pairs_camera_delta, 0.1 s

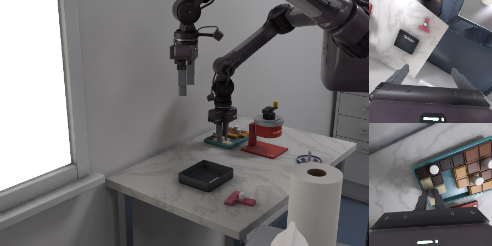R 149 58 1994, 0 95 32, 81 -19 55, 18. L 6 -105 1418, 1 95 33, -19 32 -93, 110. Base. Camera 743, 0 -94 -33

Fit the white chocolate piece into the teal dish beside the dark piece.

R: position x=+0 y=+0 z=+0 grip=+15 | L: position x=+0 y=+0 z=+0 rotation rx=+0.1 ry=+0.0 rz=+0.0 | base forward=+0 left=+0 turn_left=+0.0
